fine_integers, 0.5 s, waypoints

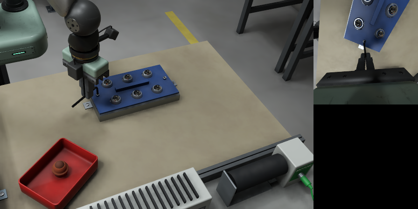R 478 238 71, 1 0 -100, 88 47 1, 4. Camera 1154 51 751, -60 36 -71, 42 90 9
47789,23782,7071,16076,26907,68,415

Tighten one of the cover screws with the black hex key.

47033,23391,6957,18763,25207,-7,48
